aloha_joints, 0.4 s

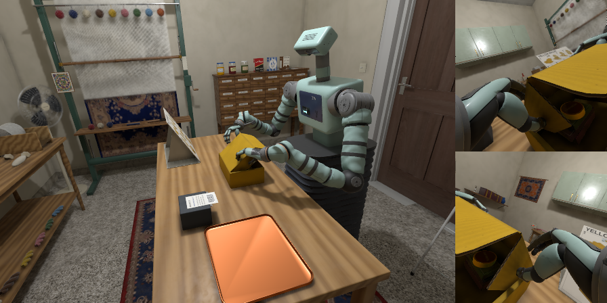R joints 16 25 -5 123 67 -66 30, 485 -130 134, 23 58 -78, 86 26 44, 37, tips 13 15 104, 18 64 105, 3 66 105. L joints 18 25 -12 119 65 -58 25, 491 91 124, 23 -61 -76, -81 31 -49, 41, tips 12 -13 104, 18 -67 105, 4 -68 105. Torso joints 217. Base. Camera 788 1000 576, -22 -90 -39, -96 26 -6
[0.319, 0.439, -0.201, 2.079, 1.128, -1.011, 0.430, 0.51, 0.012, -0.013, 0.104, 0.018, -0.067, 0.105, 0.004, -0.068, 0.105, 0.275, 0.438, -0.083, 2.148, 1.165, -1.154, 0.522, 0.46, 0.013, 0.015, 0.104, 0.018, 0.064, 0.105, 0.003, 0.066, 0.105, 0.217, 0.000, 0.000, 0.000]

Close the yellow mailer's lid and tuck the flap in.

[0.318, 0.439, -0.201, 2.078, 1.129, -1.011, 0.430, 0.52, 0.012, -0.011, 0.104, 0.018, -0.066, 0.105, 0.004, -0.067, 0.105, 0.481, 0.610, -0.085, 2.265, 1.312, -1.620, 1.170, 0.61, 0.013, 0.010, 0.104, 0.018, 0.069, 0.105, 0.003, 0.070, 0.105, 0.217, 0.000, 0.000, 0.000]
